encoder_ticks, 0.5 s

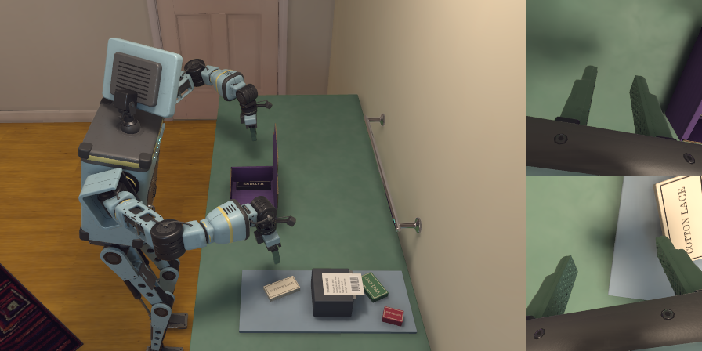R joints 119 51 -105 82 99 -80 10, 559 -357 113, 15 5 -99, 34 -94 0, 79. L joints 126 54 -105 103 99 -85 49, 485 294 143, 13 -2 -99, 3 -100 2, 34. Torso joints 495. Base. Camera 543 -1541 1435, -1 77 -64, 100 0 -1
3407,2631,849,2985,3172,1135,2160,79,3481,2659,850,3216,3176,1082,2605,34,495,0,0,2048

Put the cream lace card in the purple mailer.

3355,2639,849,2798,3191,1142,1920,78,3481,2660,850,3216,3176,1082,2604,34,495,0,0,2048
